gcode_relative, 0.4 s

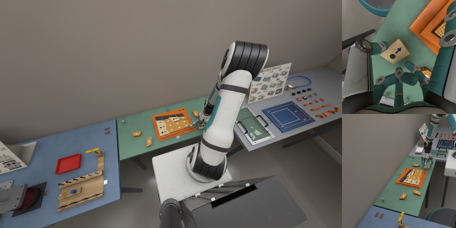R 371 -222 43, 0 0 -100, 97 -25 0, 49, tips 0 -48 147, 112 -37 129, 13 18 147, -15 21 147, 20 7 93. Base. Camera 9 164 867, 53 -17 -83, -30 -95 0

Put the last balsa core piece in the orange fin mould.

G91 G1 X-1.3 Y0.1 Z-20.3 A0.0 B0.0 C0.0 S48.9
